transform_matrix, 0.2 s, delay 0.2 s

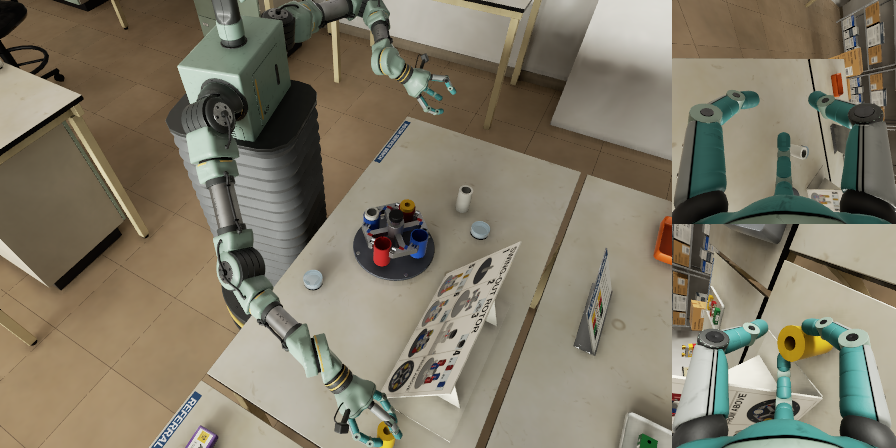R 620 -674 94, 76 -26 -60, -57 20 -80, 45, tips 0 -29 147, 27 16 147, -27 15 147. L 545 337 230, 80 18 -58, 56 13 82, 64, tips 0 40 147, 35 -20 147, -34 -20 147. Base. Camera 644 -963 1159, -23 59 -78, 95 31 -4
right matrix: -0.328 -0.566 0.756 0.620 -0.945 0.198 -0.261 -0.674 -0.002 -0.800 -0.600 0.094; gripper: 0.045; thumb: 0.000 -0.029 0.147; index: 0.027 0.016 0.147; middle: -0.027 0.015 0.147
left matrix: -0.222 0.561 0.797 0.545 0.975 0.126 0.183 0.337 0.002 0.818 -0.575 0.230; gripper: 0.064; thumb: 0.000 0.040 0.147; index: 0.035 -0.020 0.147; middle: -0.034 -0.020 0.147
base: 0.000 0.000 0.000

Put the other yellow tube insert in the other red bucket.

right matrix: -0.329 -0.566 0.756 0.620 -0.944 0.199 -0.262 -0.674 -0.002 -0.800 -0.600 0.095; gripper: 0.022; thumb: 0.000 -0.020 0.143; index: 0.015 0.009 0.142; middle: -0.015 0.009 0.142
